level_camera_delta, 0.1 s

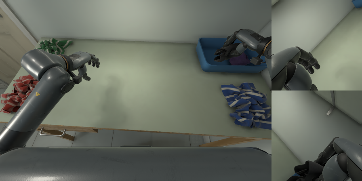R 417 397 457, -14 90 42, -28 -44 85, 12, tips 11 19 123, 23 46 123, 6 49 125, -13 50 122. L -198 437 351, 6 99 15, -34 16 -93, 54, tips 17 -11 123, 27 -82 125, 6 -82 124, -16 -82 121. Base. Head 0 60. Camera 1369, 0 87 50, 100 0 0

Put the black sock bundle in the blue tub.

R513503518500516500488t509534490i499486492m500490495r501493497 L500500500500500500499t500500500i500500500m500501500r500500500 B500500500 E500500
